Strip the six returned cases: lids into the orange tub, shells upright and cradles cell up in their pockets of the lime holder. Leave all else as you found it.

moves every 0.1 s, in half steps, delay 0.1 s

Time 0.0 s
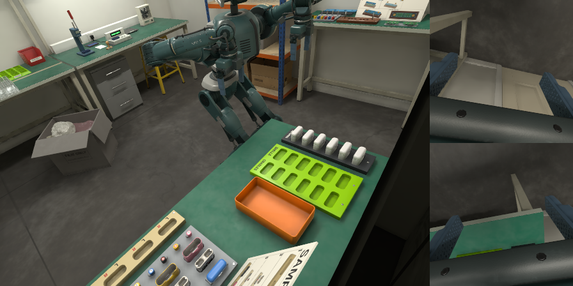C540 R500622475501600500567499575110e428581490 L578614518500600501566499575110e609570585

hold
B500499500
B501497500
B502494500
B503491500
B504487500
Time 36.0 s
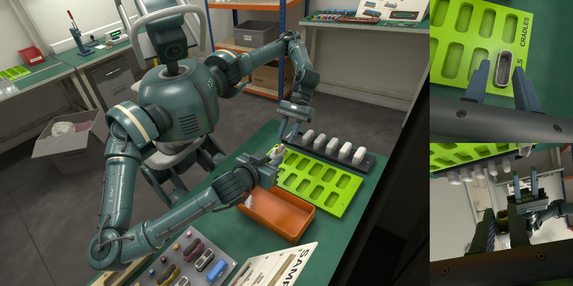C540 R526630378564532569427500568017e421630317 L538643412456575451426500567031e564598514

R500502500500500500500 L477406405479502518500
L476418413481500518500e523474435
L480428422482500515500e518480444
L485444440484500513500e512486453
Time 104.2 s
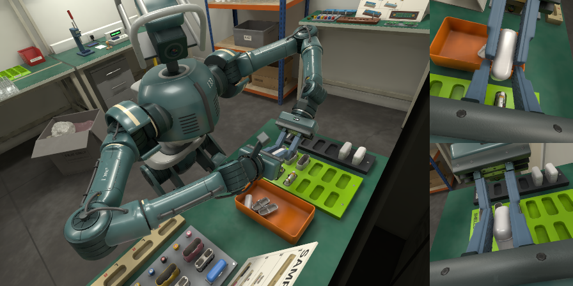C540 R529627382565534568573500431022e425602313 L528633382443553438426500568029e573588488

L490512490478502522500
L492512489476500525500
L492508491481500518500
hold
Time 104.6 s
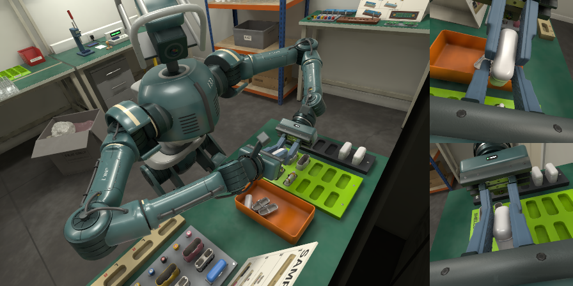C540 R529627382565535568573500431022e425602313 L526635380436534432427499568029e574600489

L500500498496500503471
L500500500
hold
hold
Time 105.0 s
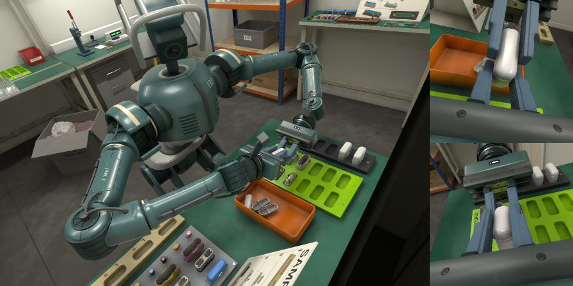C540 R529627382564535568573500431022e426602313 L526635379435531431427500568022e574604490

R502496500
R502492502
R505484503
R507478505
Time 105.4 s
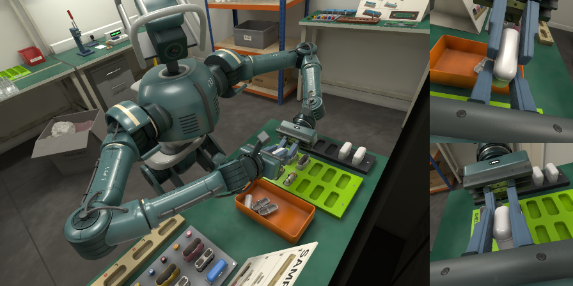C540 R529627382564535568573500431022e426602313 L526635379435530430427500568021e574604490

R508470509
R508466509
R505476507
R503488504
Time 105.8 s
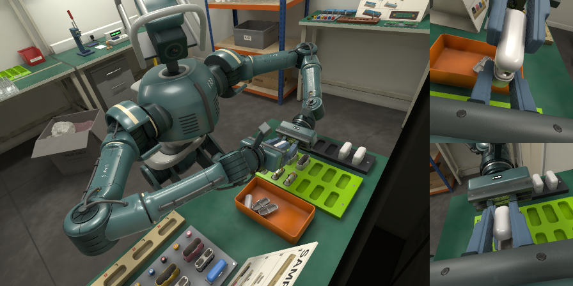C540 R531621383565534568573499431022e427598313 L526636379435531431427500568021e574604490

hold
hold
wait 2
R485488460498500502500
R467476421497500505500
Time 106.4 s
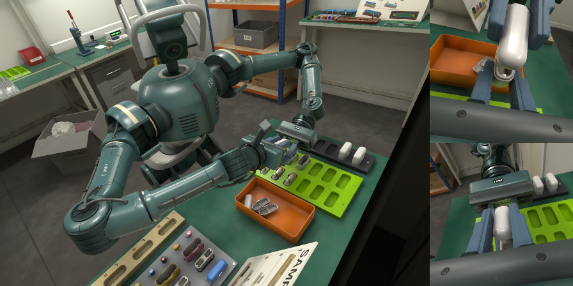C540 R531620383564535568573500431022e428597313 L526636379435531431427500568021e574604490

R456470390495500505500
R458482390491500508500
R473530407484500513500e466498502
R491586437479500520500e498498500
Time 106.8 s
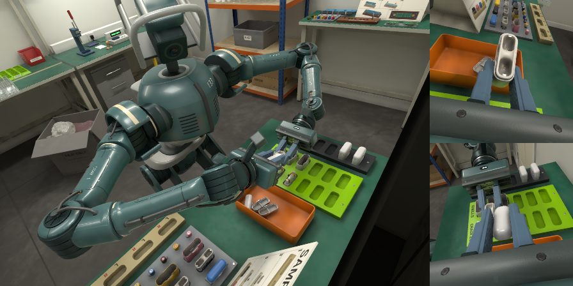C540 R523616361563541566572500431022e415599313 L526636379435531431427500568021e574604490

R506624466476500525500e528500499 Le500492498
R516630485476500525500e544504498
R517620493477500520500e549502499
R513608496479500518500e545508500
